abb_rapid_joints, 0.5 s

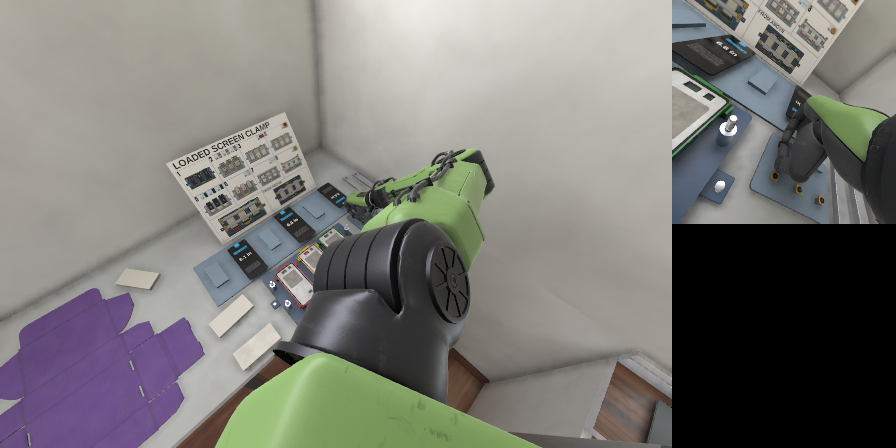R joints -46 66 66 6 85, 236 -645 10, 5 -2 -100, 90 -43 5, 0, tips 18 35 106, 19 54 108, 7 44 69, -10 40 61. Torso joints 790. Base. Head -68 53. Camera 78 -70 737, 23 -56 -79, -93 -37 0
MoveAbsJ [-45.7,66.3,66.4,6.1,85.3], vmax, fine, tool0;
g_MoveTo 0.0;
Set_thumb [17.7,34.7,106.1];
Set_index [19.4,54.3,107.9];
Set_middle [6.5,44.0,68.7];
Set_ring [-9.9,40.2,60.5];
Set_torso [789.9];
Set_base [0.0,0.0,0.0];
Set_head [-68.2,52.6];

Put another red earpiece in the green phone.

MoveAbsJ [-45.1,65.7,66.1,6.1,84.5], vmax, fine, tool0;
Set_thumb [18.3,38.3,104.2];
Set_index [19.4,51.4,106.0];
Set_middle [6.5,45.0,64.7];
Set_ring [-9.9,41.3,58.1];
Set_torso [809.8];
Set_head [-68.1,52.6];
